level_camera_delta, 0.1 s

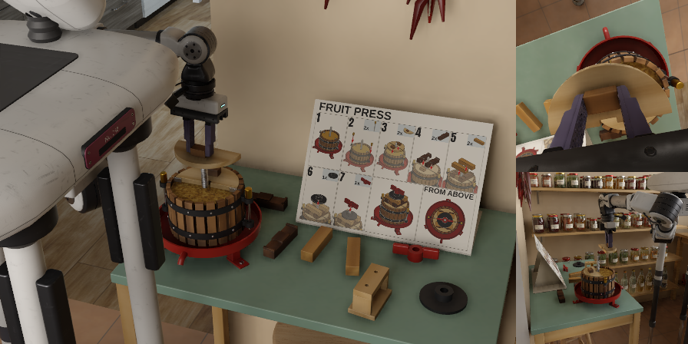R -143 818 1480, -4 100 -7, -90 0 44, 35. Base. Camera 1113, -1 51 86, 100 3 0

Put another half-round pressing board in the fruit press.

R484546511500491500465 B500500500
